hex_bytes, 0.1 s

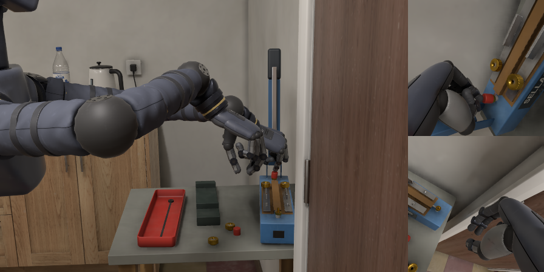R 78 322 1004, 0 100 0, 99 0 -10, 11, tips 15 34 125, 23 59 125, 7 60 126, -10 40 66, -21 39 60. L 190 424 1318, 16 88 45, -94 -1 35, 0, tips 21 -45 80, 17 -49 125, 6 -43 74, -10 -40 66, -23 -38 59. Base. Camera 525, -1 24 97, 100 2 0

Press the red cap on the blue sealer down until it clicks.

800800800800800800E2B8008008008008008008008008008008008008008008008007F77FF800800800FFF80080080080E81F7F1800800800800800800800800800800800800
